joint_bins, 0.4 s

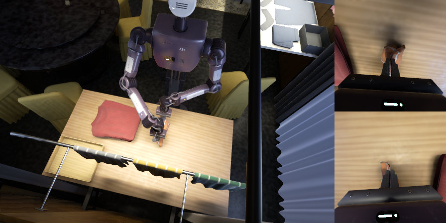R joints 38 12 -60 67 -60 -54 -69, 494 -24 899, 17 1 -98, 0 -100 -2, 3. L joints 4 15 -60 97 -5 -80 65, 330 -22 897, 21 -1 -98, 1 100 0, 3. Torso joints 939. Base. Camera 942 78 2265, -45 -5 -89, -20 98 4

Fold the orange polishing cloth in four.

114 156 135 140 152 165 102 12 139 111 113 100 136 136 133 13 128 128 128 128
